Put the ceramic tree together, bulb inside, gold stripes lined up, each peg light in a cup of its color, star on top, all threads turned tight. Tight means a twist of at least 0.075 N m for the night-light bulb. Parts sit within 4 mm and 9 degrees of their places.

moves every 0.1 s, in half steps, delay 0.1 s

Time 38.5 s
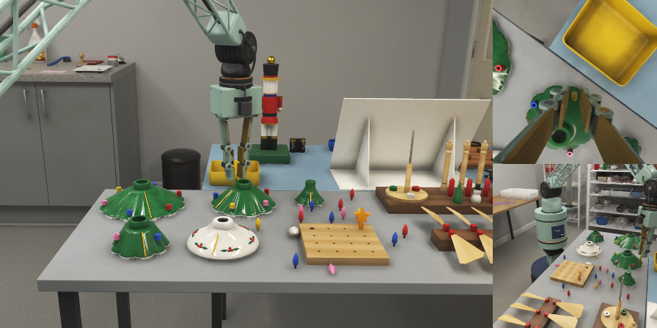C518 R495608580500600500588499547023e448456495

R520462413500488500500
R520486400499486502500
R523500393497486501500
R523506395497486501500
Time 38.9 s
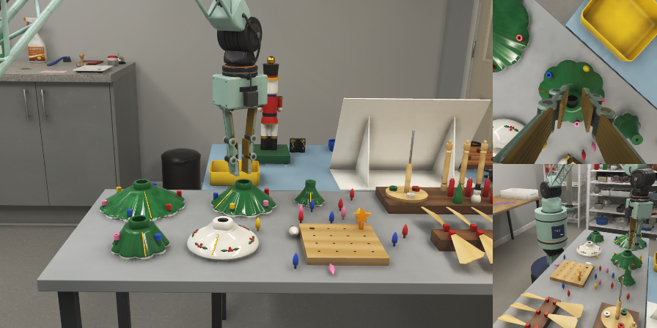C518 R499601563501600501584499554026e449444483

R523510395496486500500
R524510397496486500500
R518508406496488500500
R517508419496490500500
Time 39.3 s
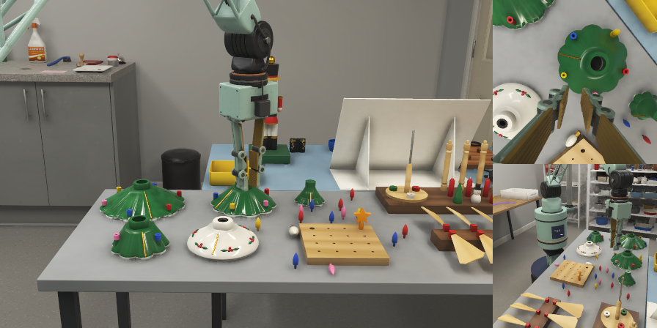C518 R504603540501600502577498563026e453436470

R515508435496490500500
R511506451496492500500
R506504468
R504502480497498501500
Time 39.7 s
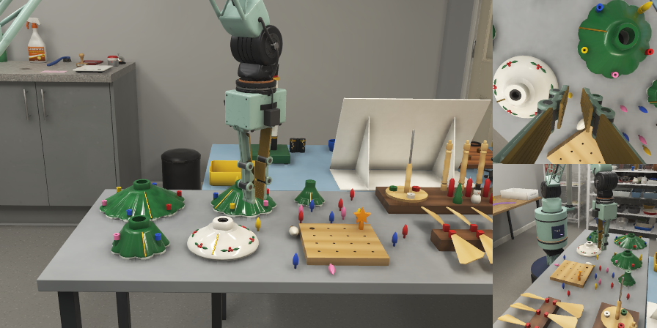C518 R507604524501600501573499569026e455432463

hold
hold
hold
R500502500498500499500
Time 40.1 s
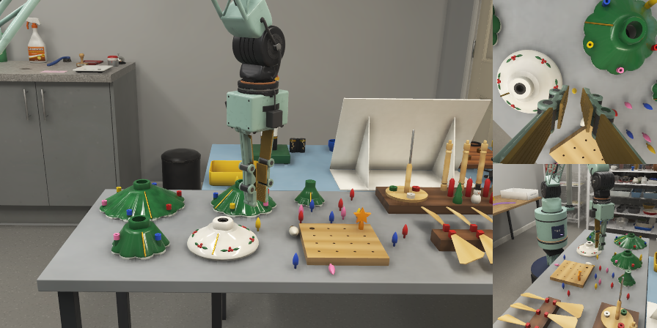C518 R508604522500600501572499569026e456432462

hold
R500500500
R501502498
R500516500
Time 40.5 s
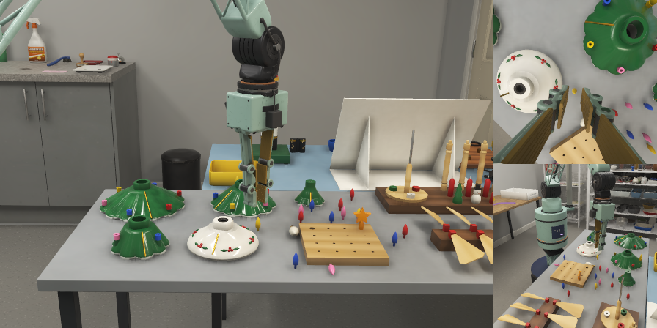C518 R508604522500600500572500569026e456432462

R500534500
R499550502
R500556500
R500548500
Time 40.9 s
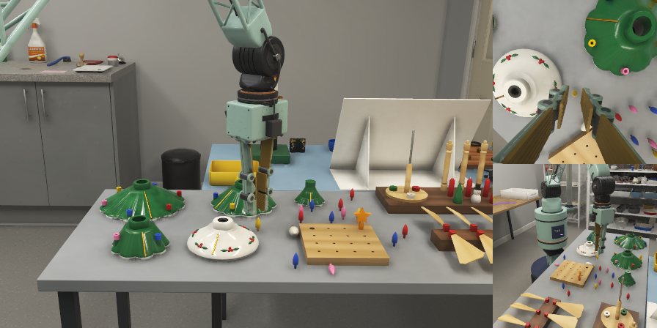C518 R508611522500600500572500569026e459435465

R502530501
R500514500
hold
hold
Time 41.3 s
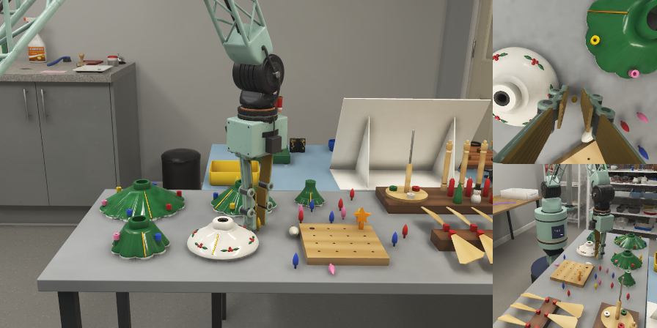C518 R508619522500600499572500569026e462440469

R500500500500500500474
R500500500
hold
hold
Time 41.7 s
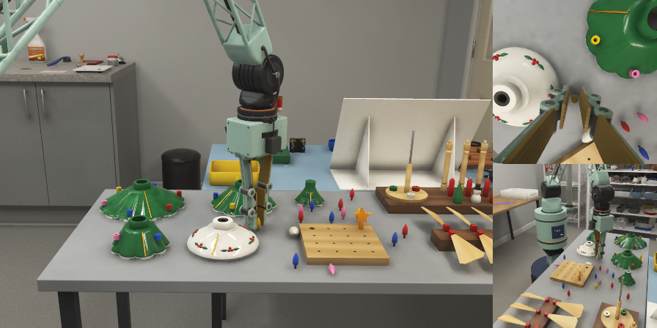C518 R508619522500600500572500569014e461440469

hold
hold
hold
hold
R499476502500496500500
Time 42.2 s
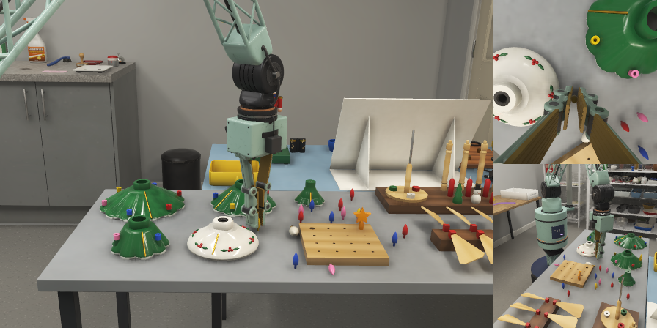C518 R508619522500600500572500569011e461440469

R495452507500488500500
R485440516500468500500
R478448528500448500500
R474464533497438501500
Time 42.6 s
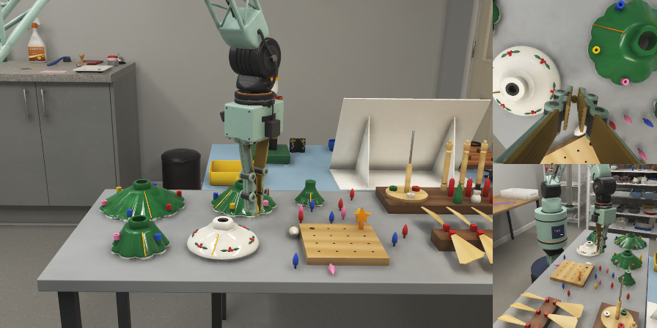C518 R506609524501600501558499581011e457435466

R474482533497436501500
R472492532499436502500
R472488532502436501500
R474488533502434501500
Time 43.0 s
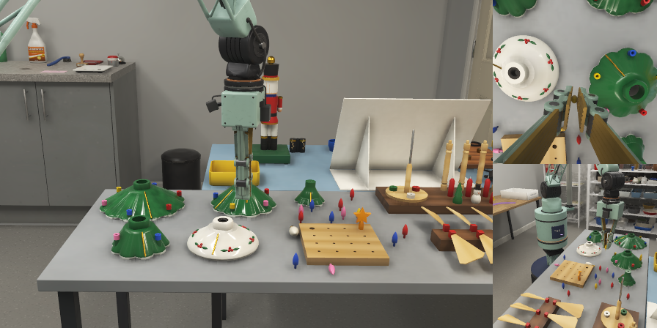C518 R500604532501600499512501599011e452433468

R474490533499436502500
R476492529499442502500
R479492526502448501500
R483492521502458501500
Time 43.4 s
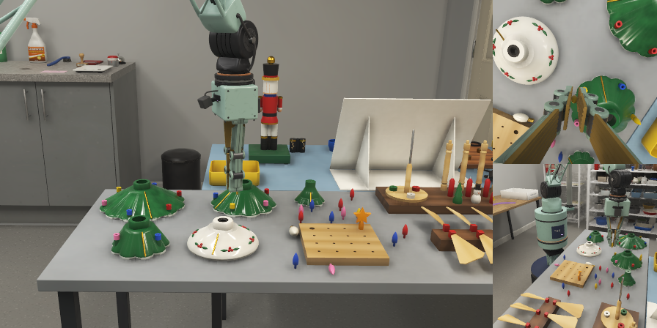C518 R494602538501600499465501594011e447433471

R487494516502468501500
R492496510499478502500
R493498506499488502500
R497502503502494501500
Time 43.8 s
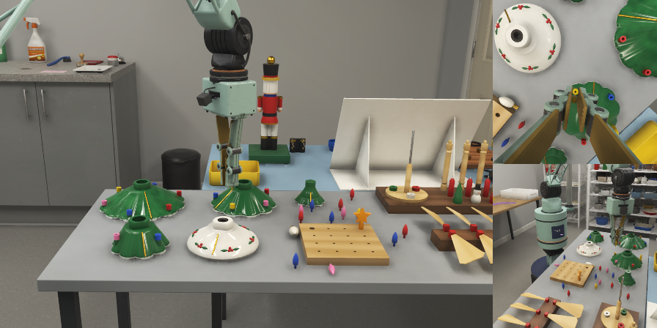C518 R492601542501600499445501584011e445433472

R499500502502498501500
hold
hold
R502520501
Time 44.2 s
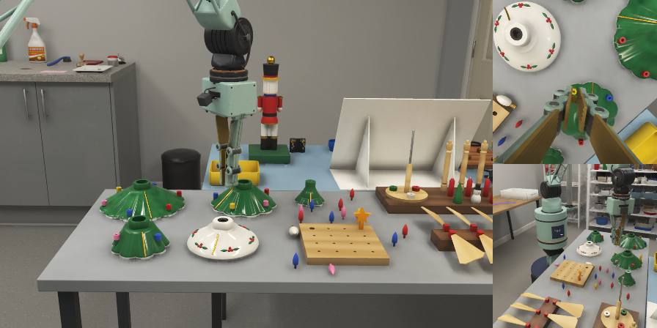C518 R491601542500600500444500583011e445433472

R504538501
R504548501
R502544501
R502534501
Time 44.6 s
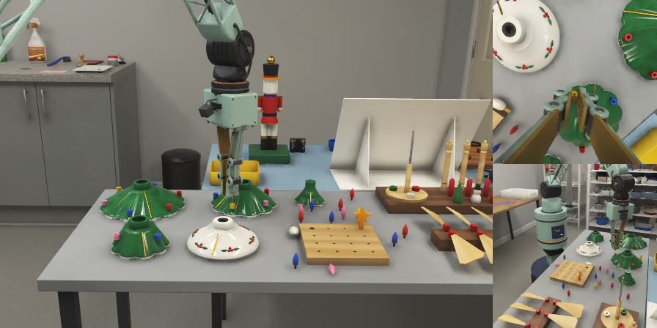C518 R492609542500600499444500583011e448437475

R501522498501500498511
R500510500
hold
hold
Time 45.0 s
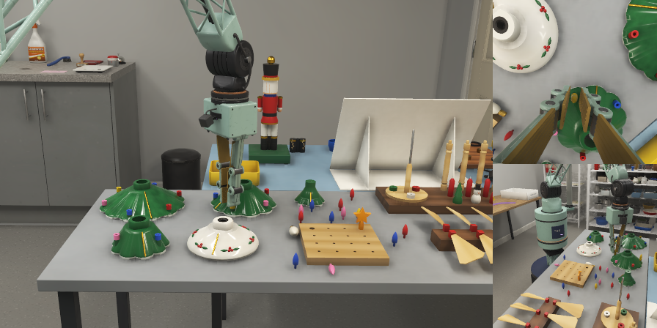C518 R492613542500600500444500583022e449439478

hold
hold
R500476500
R506452496500502500540
R537450472500516500540
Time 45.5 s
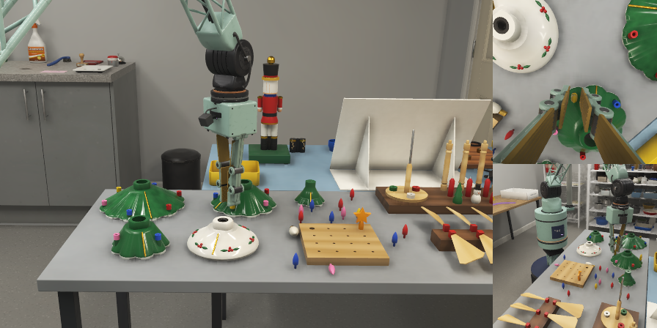C518 R492611542500600500444500583022e449438477

R573468447500532500540
R592486431499542502533
R595500430499544502500
R591510435498540499500
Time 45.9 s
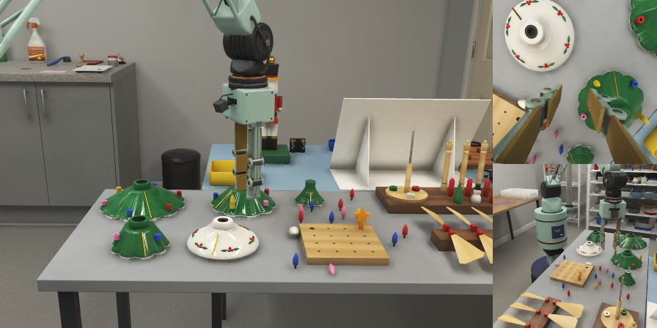C518 R505603532500600500462500593059e454434467

R579508441499536497500
R564506452499530497500
R552504462499524497500
R535504477497514497500
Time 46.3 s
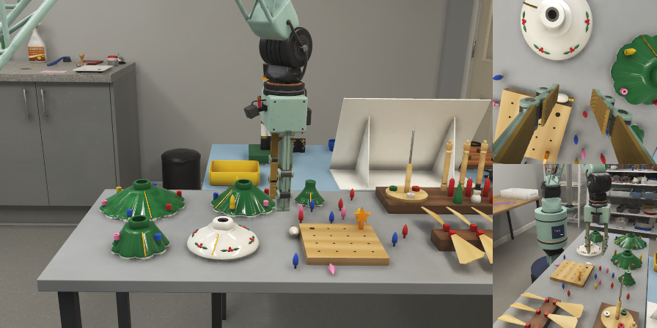C518 R523605519499600501490499599064e465436460

R519502486497508497500
R507502492
hold
hold
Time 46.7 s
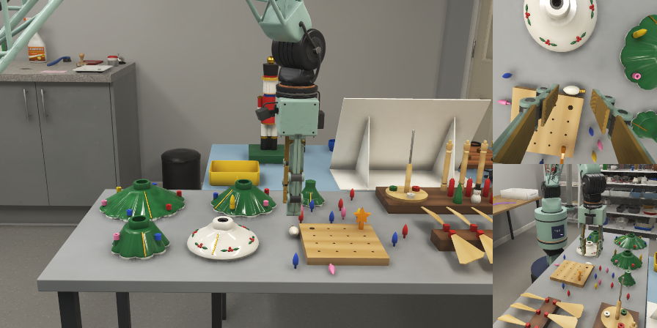C518 R528605516500600500498500600064e468437459

hold
R499518502500500500500
R499540502
R502558501
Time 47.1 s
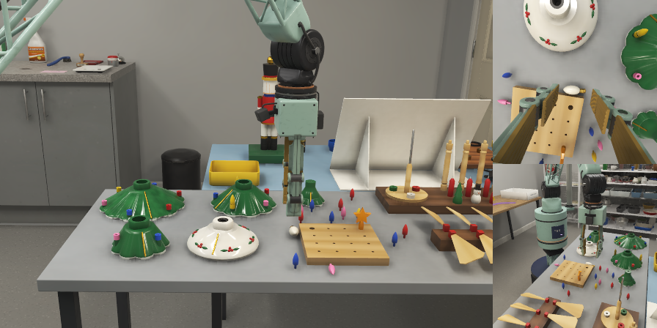C518 R528607516500600500498500600064e468437459

R500560500
R500548500
R500532500
R500514500
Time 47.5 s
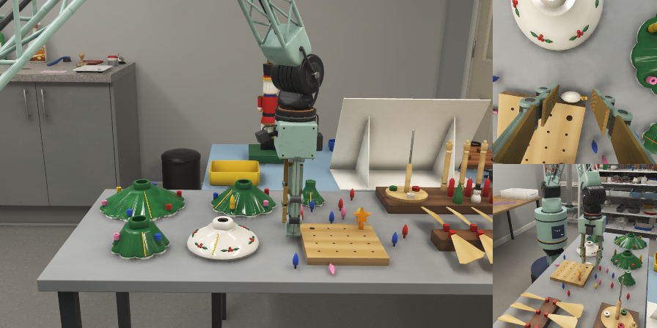C518 R528619516500600499498501600064e473444464

hold
hold
R500500500500500500486
hold
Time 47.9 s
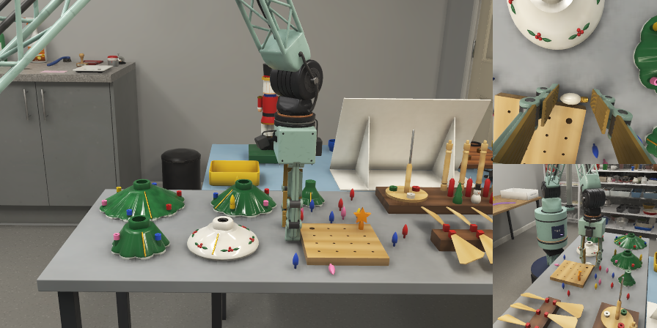C518 R528621516500600500498500600064e473445464

hold
hold
hold
hold
R480496501
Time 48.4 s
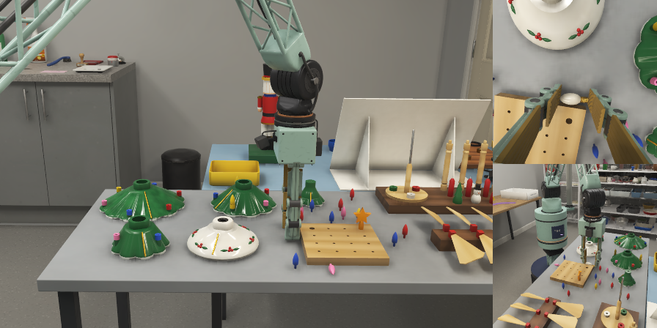C518 R528621516500600500498500600053e473445464

R461494502
R456496502
R463504500500500500511
R478506500
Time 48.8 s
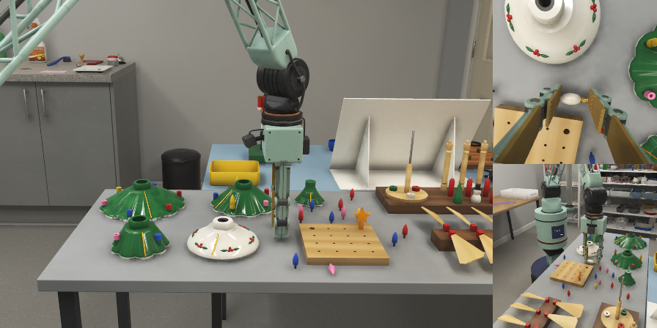C518 R520620516501600500498500600053e469442465

hold
R500500500
hold
hold
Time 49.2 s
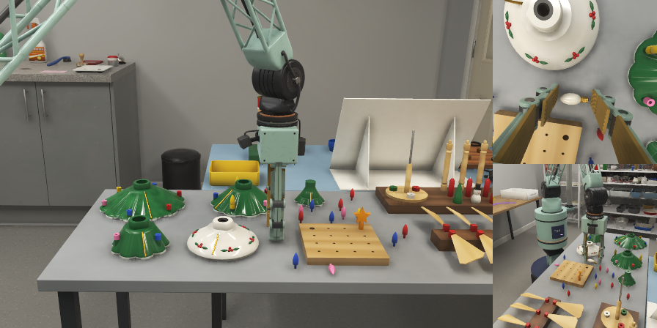C518 R519621516501600500498500600064e468442465

R500476500
R500452500500504500472
R501442498501522503500
R503450497500542506500
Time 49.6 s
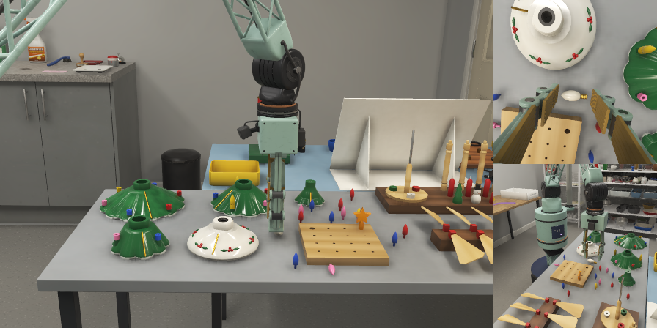C518 R519614516501600500501500600062e466439463

R502466494501556509500
R501480496503562510500
R503490497503564510500
R503492497503566508500
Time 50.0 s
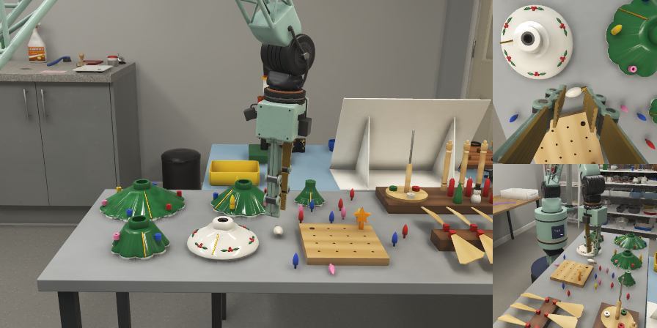C518 R519607515495600503543500590036e466435459

R502490494506566507500
R502488494508564507500
R502488494509564506500
R503490497507564505500
